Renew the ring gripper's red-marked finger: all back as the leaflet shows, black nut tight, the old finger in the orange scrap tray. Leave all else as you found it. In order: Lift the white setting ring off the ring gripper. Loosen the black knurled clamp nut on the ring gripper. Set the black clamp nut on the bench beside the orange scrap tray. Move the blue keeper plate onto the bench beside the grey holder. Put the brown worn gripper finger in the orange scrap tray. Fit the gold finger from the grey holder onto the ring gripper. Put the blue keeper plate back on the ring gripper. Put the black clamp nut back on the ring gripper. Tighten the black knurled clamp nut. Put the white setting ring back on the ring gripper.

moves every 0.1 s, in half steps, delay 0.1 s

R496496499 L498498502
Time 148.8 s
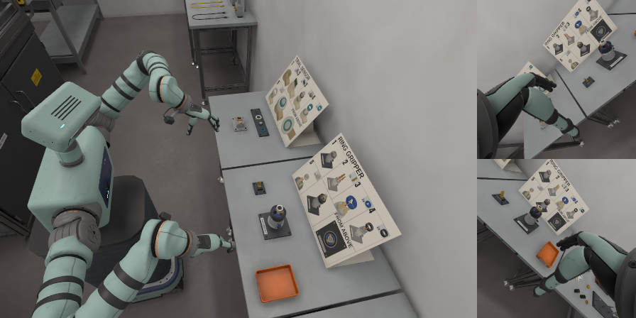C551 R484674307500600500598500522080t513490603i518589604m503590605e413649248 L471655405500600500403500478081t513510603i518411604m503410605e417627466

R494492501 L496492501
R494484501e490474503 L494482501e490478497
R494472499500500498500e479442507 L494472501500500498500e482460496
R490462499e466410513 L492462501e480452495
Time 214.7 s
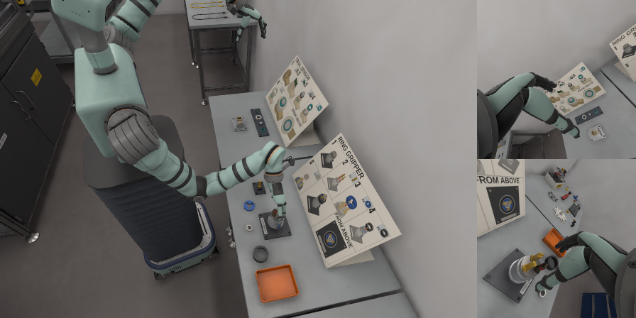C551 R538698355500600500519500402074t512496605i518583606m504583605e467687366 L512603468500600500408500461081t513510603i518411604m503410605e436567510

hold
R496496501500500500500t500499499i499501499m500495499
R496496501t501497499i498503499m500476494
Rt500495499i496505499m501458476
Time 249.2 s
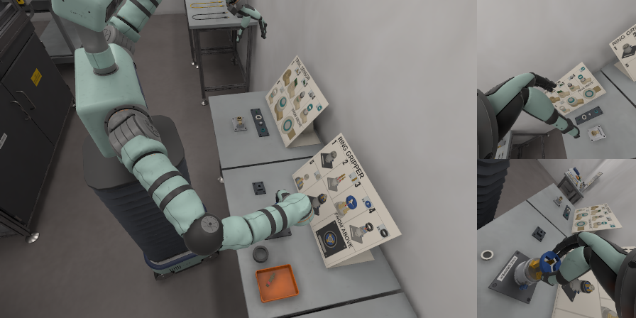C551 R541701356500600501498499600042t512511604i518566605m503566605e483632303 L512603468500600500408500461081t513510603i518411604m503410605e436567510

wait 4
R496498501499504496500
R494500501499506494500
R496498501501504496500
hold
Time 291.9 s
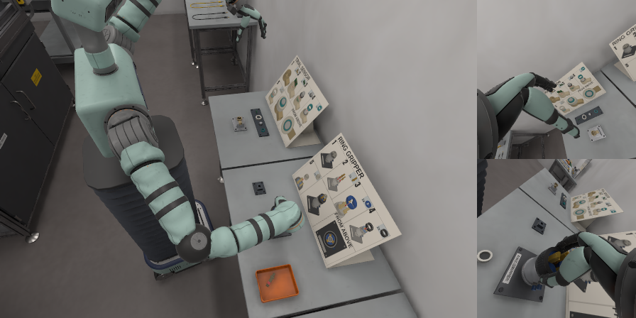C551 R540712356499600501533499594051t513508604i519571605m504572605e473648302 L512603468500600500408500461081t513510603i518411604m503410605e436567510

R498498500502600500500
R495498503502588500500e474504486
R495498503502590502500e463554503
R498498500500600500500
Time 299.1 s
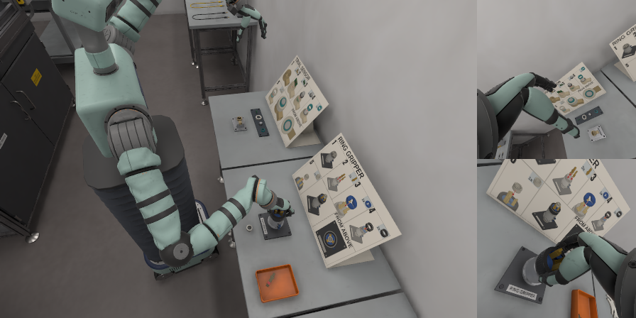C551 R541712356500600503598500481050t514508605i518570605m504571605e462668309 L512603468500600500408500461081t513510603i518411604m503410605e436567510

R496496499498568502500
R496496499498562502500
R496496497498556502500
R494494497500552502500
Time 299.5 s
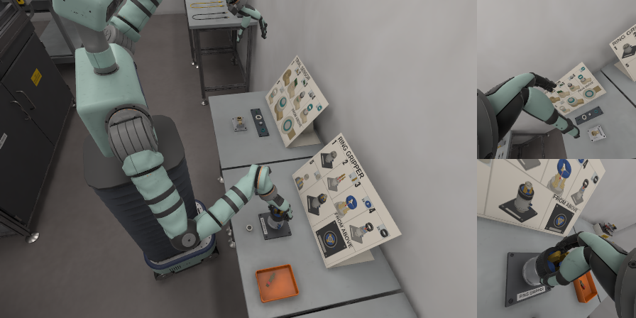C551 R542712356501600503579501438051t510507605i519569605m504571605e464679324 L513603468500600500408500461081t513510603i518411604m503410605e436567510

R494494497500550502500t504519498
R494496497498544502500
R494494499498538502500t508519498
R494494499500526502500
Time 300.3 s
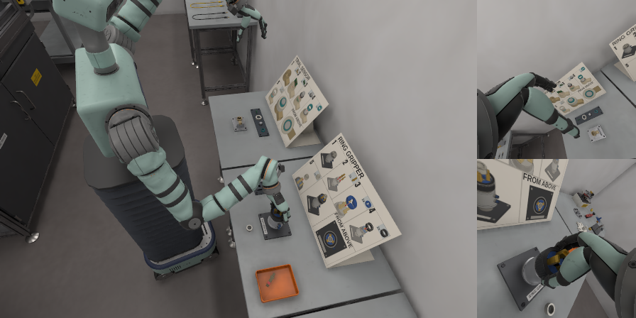C551 R541712356500600502552502415051t510506604i519570605m504570605e465685339 L512603468500600500408500461081t513510603i518411604m503410605e436567510

Rt502506500i499496500m500498500
Rt498500500i501500500m500501500
Rt498499500i501501500m500502500
Rt499498500i500501500m500502500
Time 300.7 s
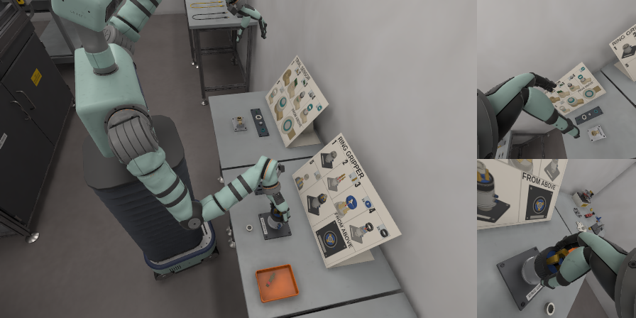C551 R541712356500600502552502414054t508505604i520571605m504572605e465685340 L512603468500600500408500461081t513510603i518411604m503410605e436567510

Rt500498500i500502500m500502500
Rt500495500i500506500m500505500
Rt502496500i498508500m500506500
Rt503497500i498506500
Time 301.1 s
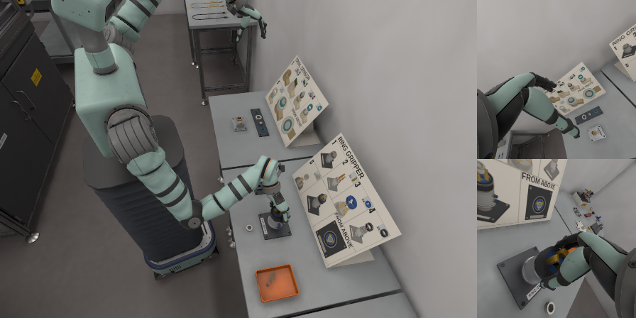C551 R541712356500600503551502414063t508501604i520577605m504577605e465685340 L512603468500600500408500461081t513510603i518411604m503410605e436567510

Rt504499500i498502500
hold
hold
R496476499t501504500i499495500m499495500
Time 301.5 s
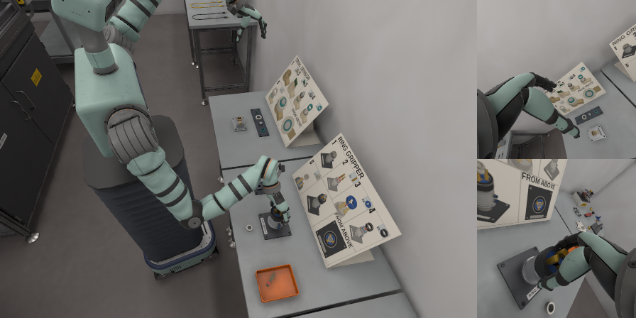C551 R541712356500600503551502414066t512500605i518579605m504579605e465685340 L512603468500600500408500461081t513510603i518411604m503410605e436567510

R496454499500498500500t501510500i499489500m499490500e507500511
R488440500498496500500t501512500i499488500m500488500e506502517
R478436499498494500500t500511500i500489500m500489500
R464460495498494500500t500503500i500498500m500499500
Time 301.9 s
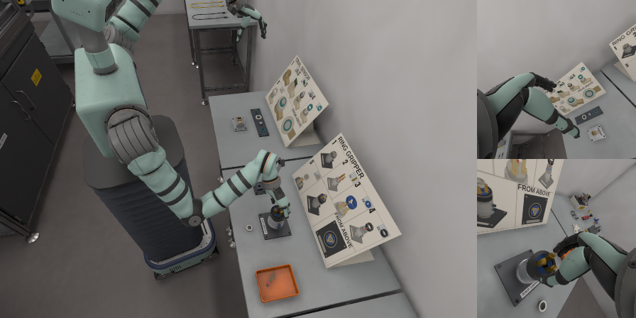C551 R539700356500600502554502416044t513511605i517567605m504568606e465686344 L512603468500600500408500461081t513510603i518411604m503410605e436567510

R448494493498494500500i500499500m500498500
R439532491498492500500t500499500i500499500
R433560489498490502500t500506499i500495499m500496499e433502430
R435574487498488502500t500501500i500498500m500498500e439490419
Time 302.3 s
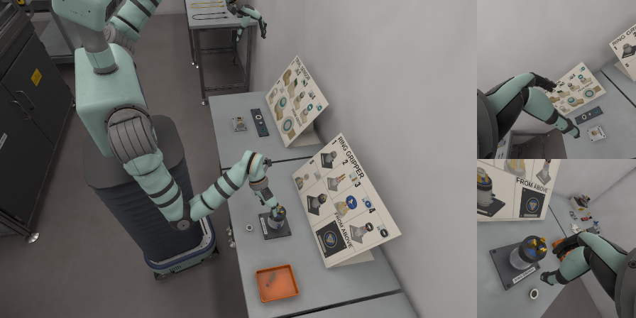C551 R527706354501600500559500419040t513512605i518565605m503566605e453689336 L512603469500600500408500461081t513510603i518411604m503410605e436567510

R443580490500488500500t500503500i500498500m500498500e446482426
R456574494500492500500t500508499i500495499m500496499e461482444
R468562496500494502500t500503500i500499500m500499500e477484460
R480544497t500499500i500501500
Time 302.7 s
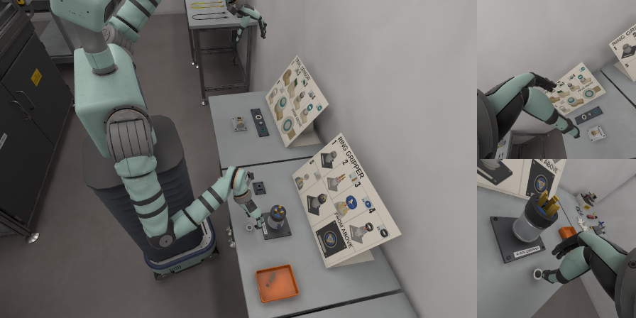C551 R517723352500600499564499423030t513519604i517560605m503562605e444685323 L512603468500600500408500461081t513510603i518411604m503410605e436567510

R490524501502498500500t500496501
R494512501t500497500
R496504499t500499500
R498500500
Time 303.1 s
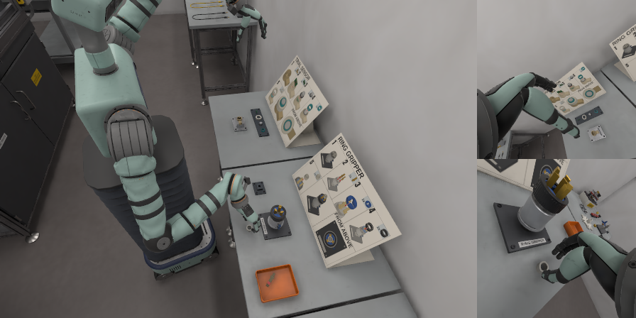C551 R516727352500600500565500424035t513515604i518563605m503563605e443684321 L512603468500600500408500461081t513510603i518411604m503410605e436567510

R498500500
hold
hold
hold
R498516500498498500500
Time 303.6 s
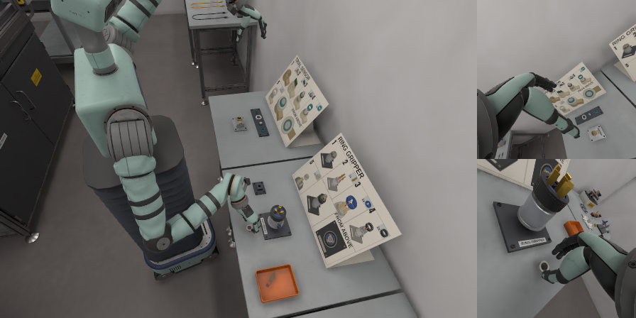C551 R516728352500600500565500424035t513515604i518563605m503563605e443684321 L512603468500600500408500461081t513510603i518411604m503410605e436567510

R496534499
R498530500
R498522500
R498510500
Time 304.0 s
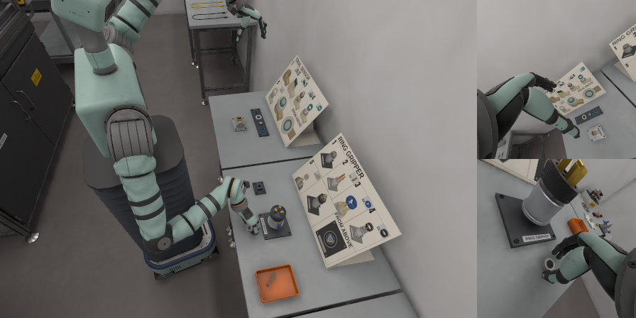C551 R516734351500600499566500425035t513515604i518563605m503563605e443684321 L512603468500600500408500461081t513510603i518411604m503410605e436567510

hold
hold
Rt500503500i500498500m500497500
Rt500505500i500496500m500495500
Rt500505500m500495500
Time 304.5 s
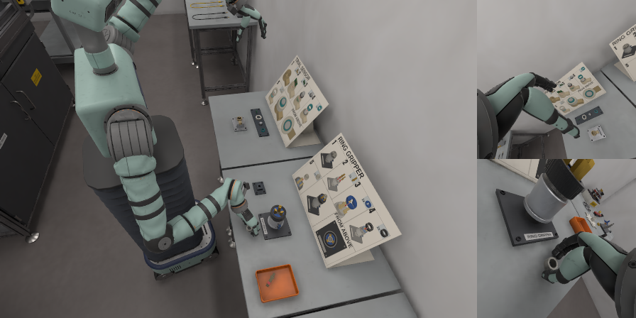C551 R516735351500600499566500425032t513517604i517562605m503561605e443684321 L512603468500600500408500461081t513510603i518411604m503410605e436567510

Rt500505500i500496500m500495500
Rt500504500i500496500m500495500
Rt500504500i500496500m500495500
Rt500504500i500496500m500495500
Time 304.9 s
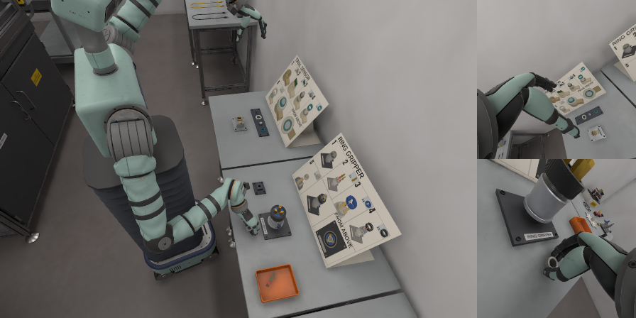C551 R516735351500600499566500425021t513522604i517557605m503555605e443684321 L512603468500600500408500461081t513510603i518411604m503410605e436567510

Rt500504500i500496500m500495500
Rt500499500i500496500m500500499
Rt500503499i500499500m500499499
Rt500505499m500498499
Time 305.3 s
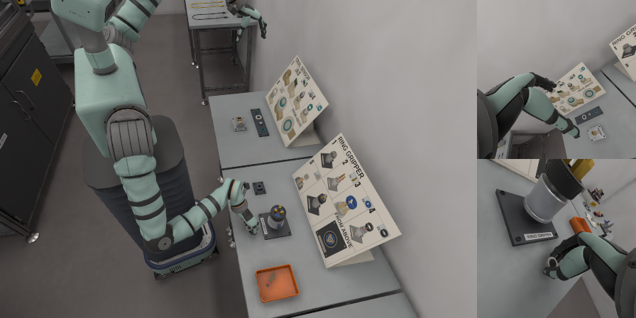C551 R516735351500600499566500425020t513521605i518554605m503554605e443684321 L512603468500600500408500461081t513510603i518411604m503410605e436567510

Rt500507499
Ri500498500
Rt500505499i500498499
Rt500504499i500497499
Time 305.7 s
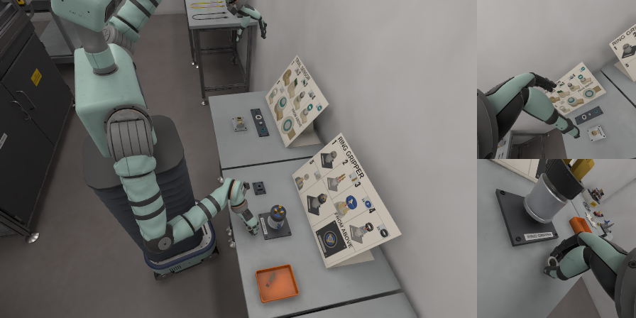C551 R516735351500600499566500425018t513523605i518555605m503554606e443684321 L512603468500600500408500461081t513510603i518411604m503410605e436567510

R498494502
R498478502e503496496
R500456502e503498496
R506432503e501504506
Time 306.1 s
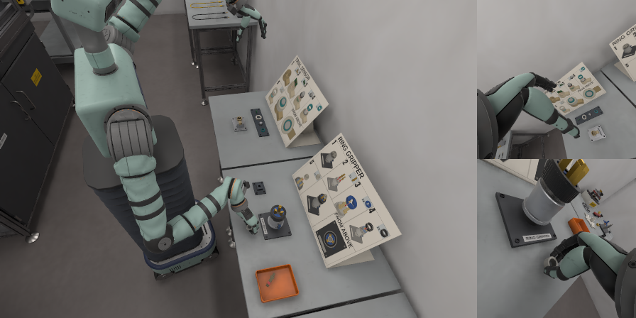C551 R516730351500600499566500425019t513523605i518555605m503554606e443684320 L512603468500600500408500461081t513510603i518411604m503410605e436567510

R512414504e507510519
R522408505e520512531
R533408509e534516543
R545412512e549514553
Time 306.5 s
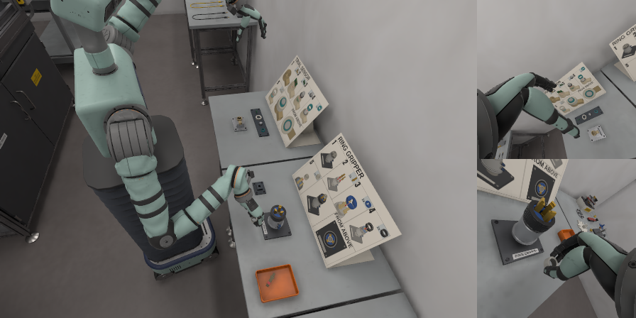C551 R521711352500600500566500425019t513523605i518555605m503554606e448686327 L512603468500600500408500461081t513510603i518411604m503410605e436567510

R555420512e562508559
R561432512498500500500e569498554
R563446515e569490542
R555468512e558482520
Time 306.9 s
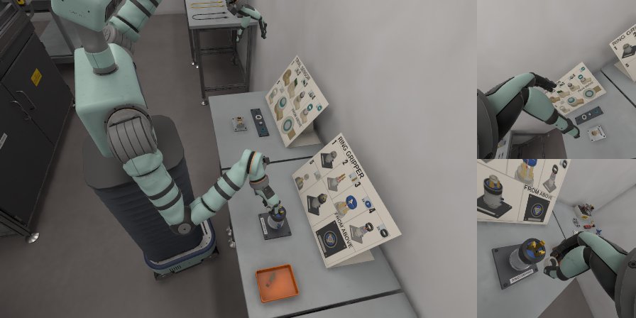C551 R535697355500600499566500425019t513523605i518555605m503554606e462686338 L513603468500600500408500461081t513510603i518411604m503410605e436567510

R543492508
R523508505
R508514501
R500510500
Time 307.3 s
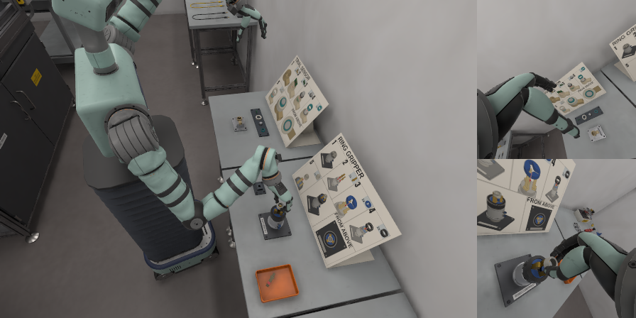C551 R542698356500600499566499425019t513523605i518555605m503554606e468683338 L512603468500600500408500461081t513510603i518411604m503410605e436567510

R496504501
R496502501
hold
hold
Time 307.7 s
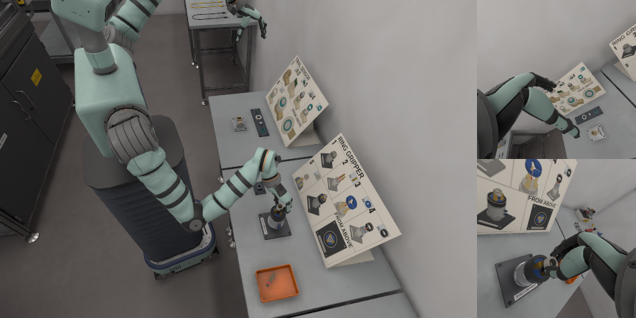C551 R541699356500600499566499425019t513523605i518555605m503554606e467683337 L512603468500600500408500461081t513510603i518411604m503410605e436567510

hold
hold
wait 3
R498500500496500501500
R498504498492502503500
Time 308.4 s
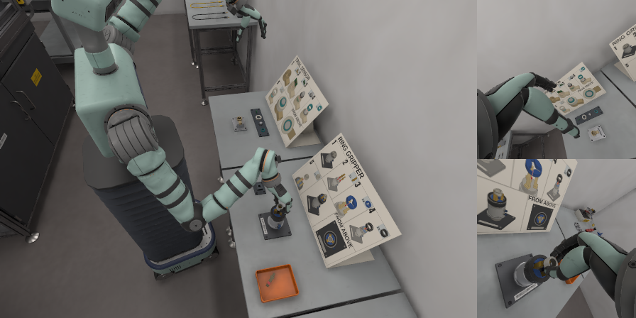C551 R541700356500600498566499425019t513523605i518555605m503554606e467683337 L512603468500600500408500461081t513510603i518411604m503410605e436567510

R498502500
R498500502
R496502499
R496502499
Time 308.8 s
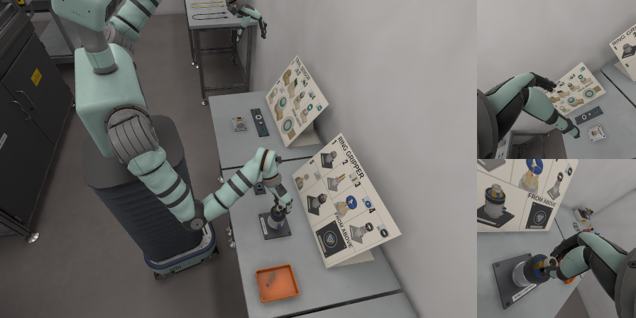C551 R542701356499600495565497424019t513523605i518555605m503554606e467683338 L512603468500600500408500461081t513510603i518411604m503410605e436567510

hold
R498498500
hold
R498498502
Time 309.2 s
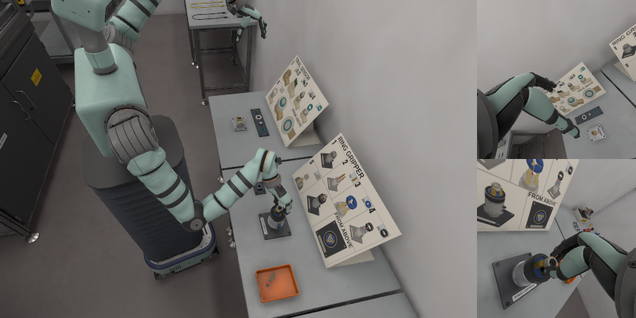C551 R541701356499600495565497424019t513523605i518555605m503554606e467683337 L512603468500600500408500461081t513510603i518411604m503410605e436567510

hold
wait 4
Rt500502500i500499500m500499500
Rt500499500i500499500m500499500
Ri500501500m500501500
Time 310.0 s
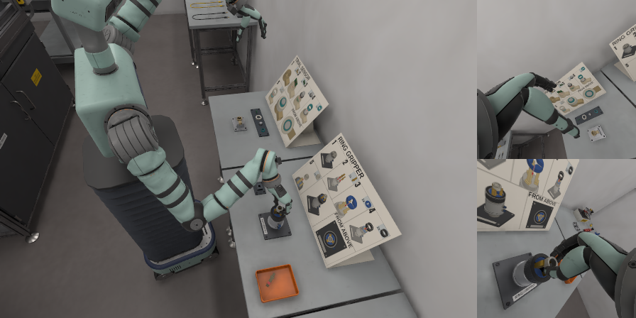C551 R542701356499600495565497424019t513522605i518555605m503554606e467683337 L512603468500600500408500461081t513510603i518411604m503410605e436567510

Rt500499500i500502500m500502500
Rt500498500i500503500m500503500
Rt500497500i500504500m500504500
Rt500494500i500506500m500510500
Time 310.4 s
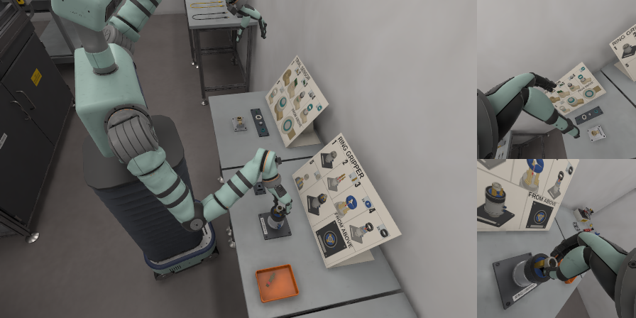C551 R541701356499600495565497424023t513520605i518557605m503555605e467683337 L512603468500600500408500461081t513510603i518411604m503410605e436567510

Rt500496500m500510500
Rm500506500
Rm500501500
Rm500498500
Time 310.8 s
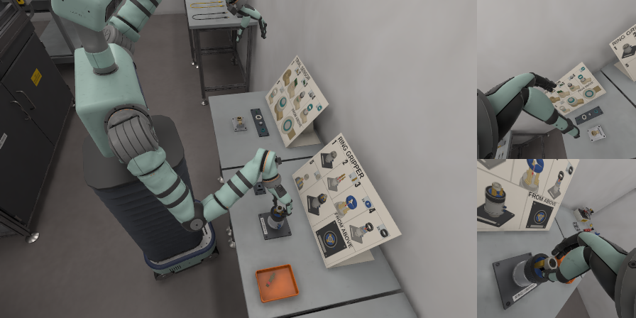C551 R542702356499600495565497424034t513516605i518562605m503564606e467683337 L512603468500600500408500461081t513510603i518411604m503410605e436567510

hold
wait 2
R496480499500498500500t500495500i500505500m500505500
R492464497500494500500t500490500i500511500m500511500
R479460491500484500500t500485500i500515500m500516500e493498481
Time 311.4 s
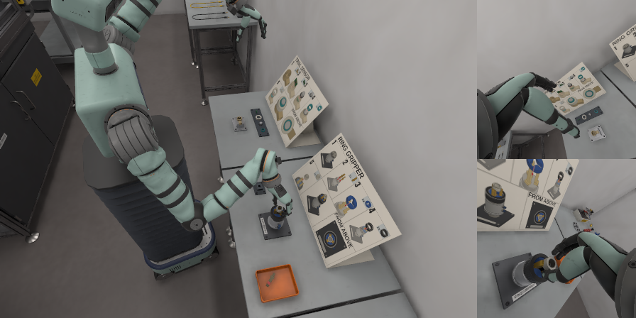C551 R541699356499600495566497425038t513514605i518565605m503565606e467683338 L512603468500600500408500461081t513510603i518411604m503410605e436567510

R466464483500476500500i500512500e479496459
R457468478502472500500e469492445
R453472473502468500500e462486436
R453478473502468500500e459480430
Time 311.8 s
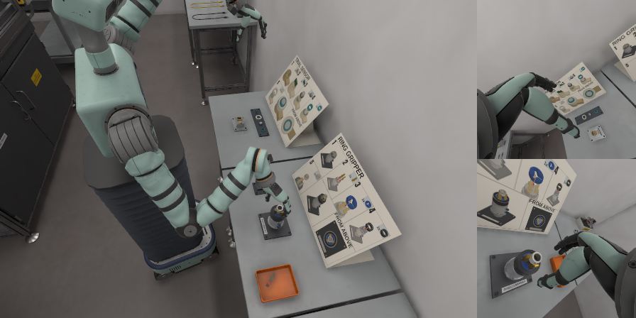C551 R534692352500600496579498439064t513501605i518578605m503579606e461682326 L512603468500600500408500461081t513510603i518411604m503410605e436567510

R455482476502468502500
R457484478502466502500
R457484478502466500500
R455484476502468500500
